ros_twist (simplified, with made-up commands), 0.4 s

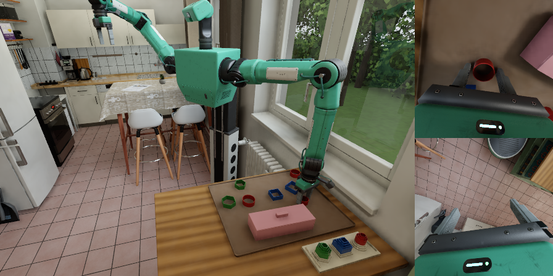R 397 -419 709, 0 0 -100, 0 100 0, 110. L 122 666 26, 0 -1 -100, 95 -32 0, 56. Base. Camera 996 850 757, -66 -60 -45, -66 75 -2

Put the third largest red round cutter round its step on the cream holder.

right_twist: {linear: {x: 0.000, y: 0.000, z: 0.000}, angular: {x: 0.00, y: 0.00, z: 0.00}}
right_gripper: {position: 0.110}
left_twist: {linear: {x: -0.001, y: -0.002, z: -0.002}, angular: {x: 0.00, y: 0.00, z: 0.00}}
left_gripper: {position: 0.037}
cmd_vel: {linear: {x: 0.000, y: 0.000}, angular: {z: 0.000}}
